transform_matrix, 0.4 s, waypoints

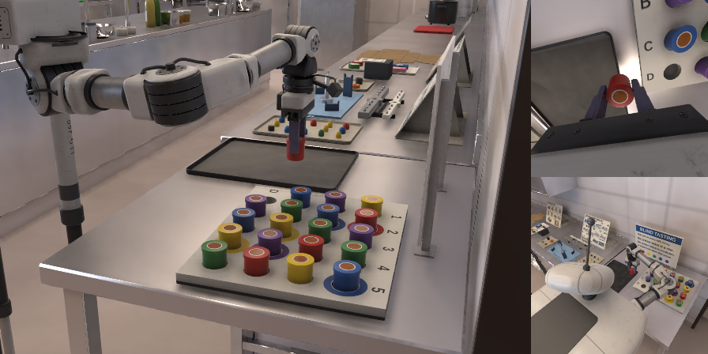R 691 208 108, 0 0 -100, 2 -100 0, 42. Base. Camera 1018 -999 487, -29 89 -34, 95 32 2
matrix: 1.000 0.020 -0.002 0.691 0.020 -1.000 0.004 0.208 -0.002 -0.004 -1.000 0.108; gripper: 0.042
base: 0.000 0.000 0.000

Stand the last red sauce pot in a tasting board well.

matrix: 1.000 0.021 -0.009 0.668 0.021 -1.000 0.002 0.087 -0.009 -0.002 -1.000 0.094; gripper: 0.032
